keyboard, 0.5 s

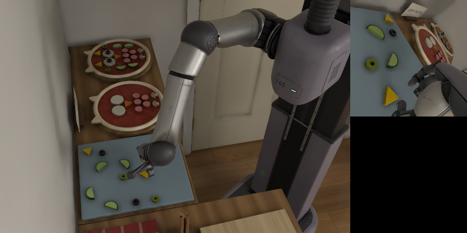R -80 943 699, 0 100 0, -41 0 91, 18, tips 13 18 91, 14 60 91, 5 37 62, -8 34 56. Base. Camera 987, 1 72 69, 100 -1 0

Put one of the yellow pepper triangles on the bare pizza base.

> a1 f2 s2
